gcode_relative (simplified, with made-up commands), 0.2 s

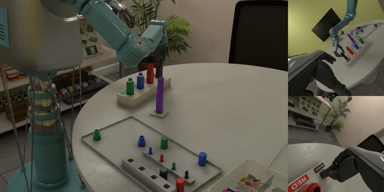R 463 -286 122, 0 0 -100, 89 46 0, 20, tips 18 29 124, 21 64 125, 4 63 125. L 479 -11 234, 1 -26 -97, -4 97 -26, 96, tips 15 12 123, 21 -106 124, 4 -106 125. Base. Camera -721 -1360 747, 64 63 -45, 71 -70 2

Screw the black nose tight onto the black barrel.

T1 G91 G1 X0.0 Y0.0 Z0.0 A0.0 B0.0 C0.0 S4.8
